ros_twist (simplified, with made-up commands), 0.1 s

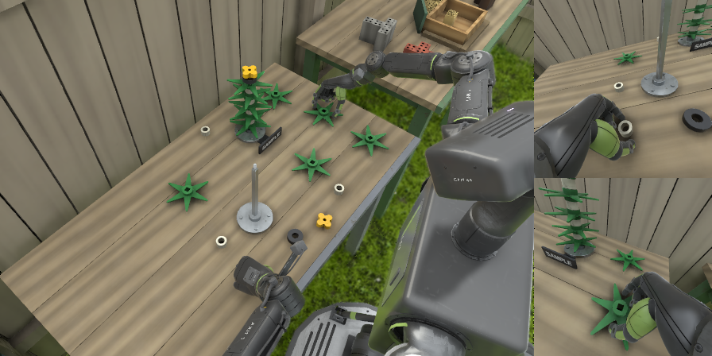R 411 -585 789, 8 41 -91, 98 -20 0, 38, tips 15 10 124, 15 83 125, 6 43 75, -10 40 66, -21 39 59. L 368 15 775, -3 -40 -92, -100 8 0, 25, tips 15 -20 125, 15 -75 125, 6 -44 75, -10 -40 66, -21 -39 60. Base. Camera 199 407 1730, 23 -56 -80, -91 -41 2

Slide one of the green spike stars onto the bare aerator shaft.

right_twist: {linear: {x: 0.000, y: 0.000, z: -0.010}, angular: {x: 0.00, y: 0.00, z: 0.00}}
right_gripper: {position: 0.038}
right_thumb: {thumb_x: 0.000, thumb_y: 0.000, thumb_z: 0.000}
right_index: {index_x: 0.000, index_y: 0.000, index_z: 0.000}
right_middle: {middle_x: 0.000, middle_y: 0.000, middle_z: 0.000}
right_ring: {ring_x: 0.000, ring_y: 0.000, ring_z: 0.000}
right_little: {little_x: 0.000, little_y: 0.000, little_z: 0.000}
left_twist: {linear: {x: 0.000, y: 0.000, z: 0.000}, angular: {x: 0.00, y: 0.00, z: 0.00}}
left_gripper: {position: 0.024}
left_thumb: {thumb_x: 0.000, thumb_y: 0.000, thumb_z: 0.000}
left_index: {index_x: 0.000, index_y: 0.000, index_z: 0.000}
left_middle: {middle_x: 0.000, middle_y: 0.000, middle_z: 0.000}
left_ring: {ring_x: 0.000, ring_y: 0.000, ring_z: 0.000}
left_little: {little_x: 0.000, little_y: 0.000, little_z: 0.000}
cmd_vel: {linear: {x: 0.000, y: 0.000}, angular: {z: 0.00}}
